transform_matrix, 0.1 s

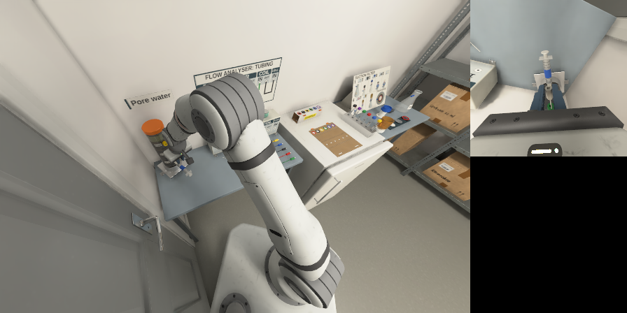R 383 530 195, 15 27 -95, -88 48 0, 15. Camera -3 167 802, 60 14 -79, 23 -97 0
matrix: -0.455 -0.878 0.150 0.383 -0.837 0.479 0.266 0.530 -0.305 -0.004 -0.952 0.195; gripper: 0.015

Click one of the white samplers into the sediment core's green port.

matrix: -0.456 -0.877 0.150 0.384 -0.836 0.480 0.266 0.530 -0.305 -0.004 -0.952 0.191; gripper: 0.000
